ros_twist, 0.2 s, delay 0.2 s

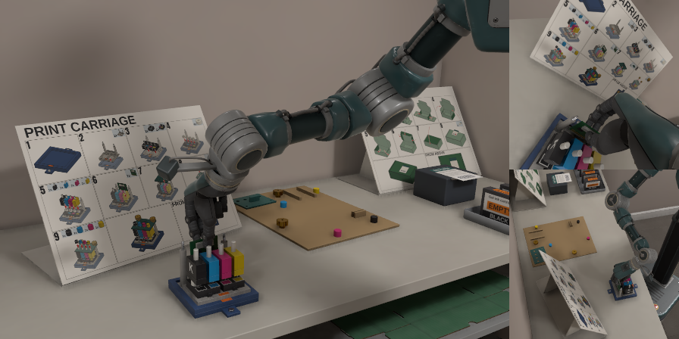R 497 -31 91, -1 -7 -100, 83 -56 3, 3, tips 15 37 124, 24 55 125, 7 55 125, -10 38 59, -21 40 53. Base. Camera 53 692 445, 42 -87 -26, -90 -44 1

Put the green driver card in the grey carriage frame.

twist: {linear: {x: 0.002, y: 0.002, z: -0.011}, angular: {x: -0.01, y: 0.04, z: 0.00}}
gripper: {position: 0.000}
thumb: {thumb_x: 0.000, thumb_y: 0.000, thumb_z: 0.000}
index: {index_x: 0.000, index_y: 0.000, index_z: 0.000}
middle: {middle_x: 0.000, middle_y: 0.000, middle_z: 0.000}
ring: {ring_x: 0.000, ring_y: 0.000, ring_z: 0.000}
little: {little_x: 0.000, little_y: 0.000, little_z: 0.000}
cmd_vel: {linear: {x: 0.000, y: 0.000}, angular: {z: 0.00}}
